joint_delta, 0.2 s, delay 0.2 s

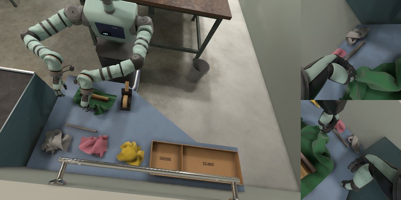R joints 73 64 -47 111 80 -95 89, 601 -202 74, 0 0 -100, 100 0 0, 36, tips 12 15 104, 18 64 105, 3 64 105. L joints 105 25 -80 69 80 -84 98, 670 -37 54, -1 1 -100, -100 0 1, 0, tips 13 -36 103, 18 -47 105, 3 -47 104. Torso joints 119. Base. Camera 961 297 875, -44 5 -90, -12 99 11

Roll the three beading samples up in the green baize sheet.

R500500500500500500500501t500500500i500500500m500500500 L489487499470485521480500t501492497i499508497m500501499
